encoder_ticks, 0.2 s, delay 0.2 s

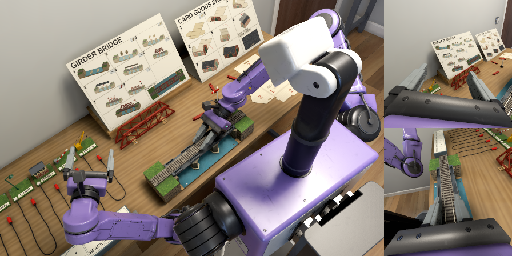R joints 121 26 42 117 23 -22 77, 387 54 93, -11 80 -58, 99 14 0, 31. L joints 21 0 -125 138 22 129 -101, 428 382 283, 90 -43 -9, -43 -83 -36, 94. Torso joints 738. Base. Camera -116 315 964, 53 -25 -81, -54 -84 -9
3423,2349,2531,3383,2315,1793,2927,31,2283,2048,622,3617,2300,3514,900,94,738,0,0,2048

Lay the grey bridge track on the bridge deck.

3399,2360,2534,3379,2311,1795,2909,19,2283,2048,621,3617,2300,3513,900,94,738,0,0,2048
